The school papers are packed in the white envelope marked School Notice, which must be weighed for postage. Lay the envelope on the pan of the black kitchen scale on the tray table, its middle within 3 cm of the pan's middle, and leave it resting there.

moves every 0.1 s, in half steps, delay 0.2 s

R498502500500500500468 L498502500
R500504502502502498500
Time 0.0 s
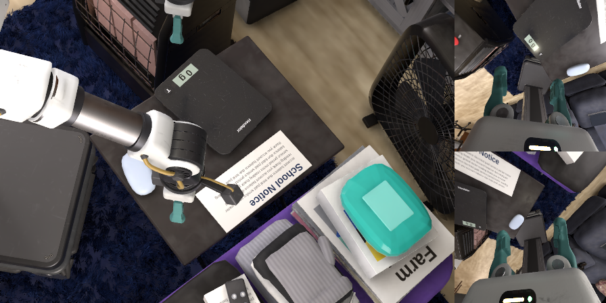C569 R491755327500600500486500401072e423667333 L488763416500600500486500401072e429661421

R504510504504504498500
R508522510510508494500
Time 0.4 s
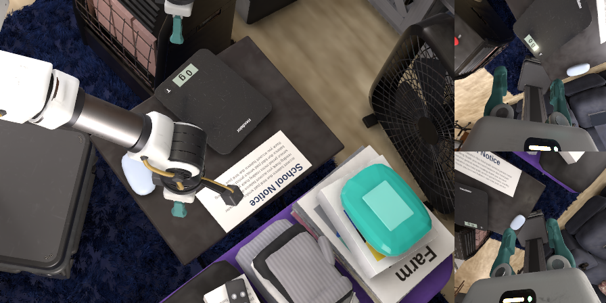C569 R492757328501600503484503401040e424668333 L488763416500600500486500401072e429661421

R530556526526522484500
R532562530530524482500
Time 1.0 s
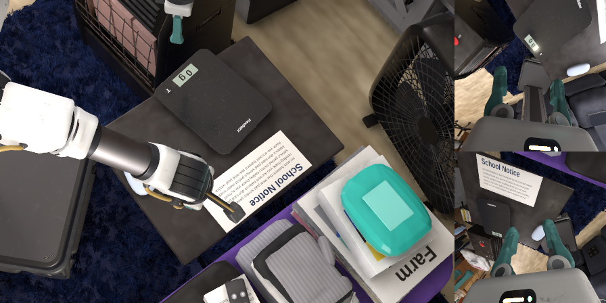C569 R501772335518595525467530411040e430677326 L488763416500600500486500401072e429661421

R534560528532524482500
R532560528530524480500
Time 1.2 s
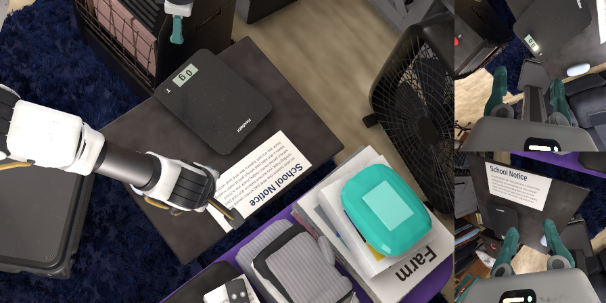C569 R504776337524592531462538415040e430679324 L488763416500600500486500401072e429661421

R534560528530524480500
R532560528530524482500
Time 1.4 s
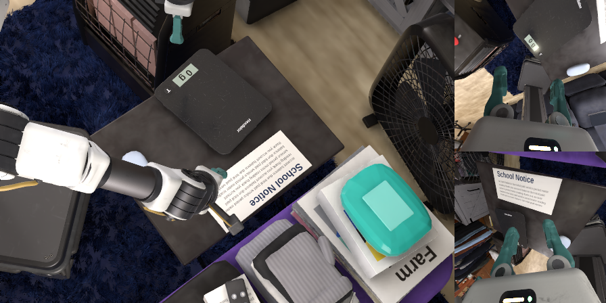C569 R508783341533586539458550425040e433687317 L488763416500600500486500401072e429661421

R534558526530524482500
R534558526530526482500
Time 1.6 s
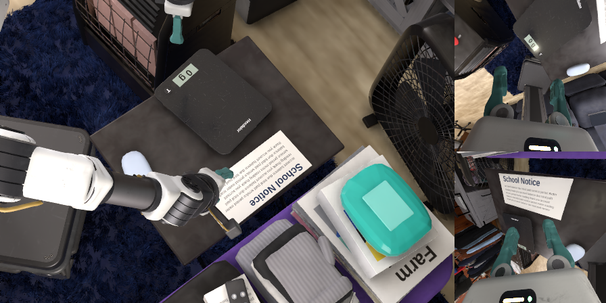C569 R511789343541580544456559433040e434695312 L488763416500600500486500401072e429661421

R534558526530526482500
R534558526528524482500
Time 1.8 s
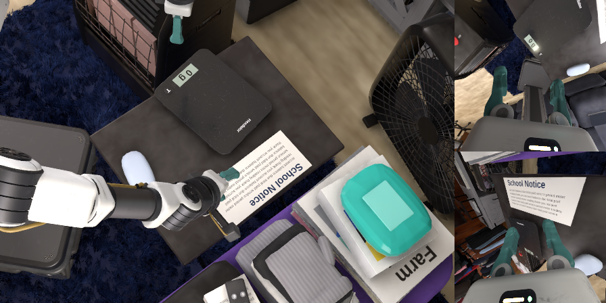C569 R514794346549573547454568443040e434704307 L488763416500600500486500401072e429661421

R532558524526520484500
R528554518520516488500
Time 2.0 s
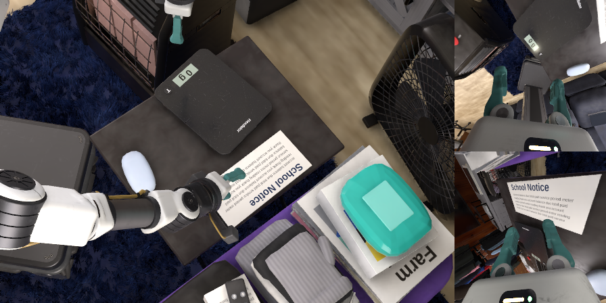C569 R518800348556566550453575453040e433715304 L488763416500600500486500401072e429661421

R520548516512510492500
R514536512506506494500
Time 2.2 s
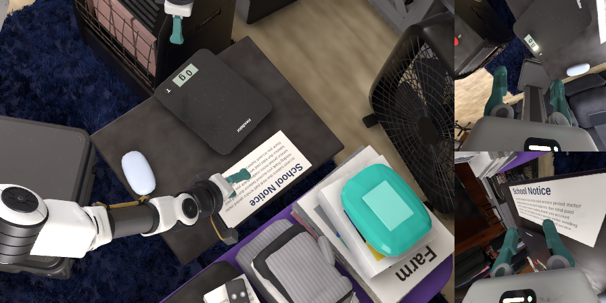C569 R521805350561560551454580461040e431726304 L488763416500600500486500401072e429661421

R508524508
R504512504
